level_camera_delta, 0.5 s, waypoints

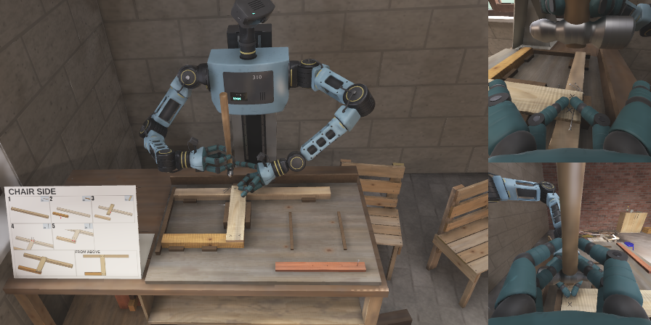R -106 881 1162, 100 0 -1, -1 -1 -100, 16, tips 20 -15 130, 19 17 131, -19 17 131, -19 -17 131. L -75 994 1158, -94 31 -12, -12 0 99, 112, tips 18 91 117, 19 -91 117, -19 -8 131, -19 8 131. Base. Camera 1083, -4 61 79, 100 6 0

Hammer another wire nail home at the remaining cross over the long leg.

R500499500500500500485t500524488i497463477m497461475r497537477 L524496505500512499500t500500500i500501500m500500500r500500500 B500500500
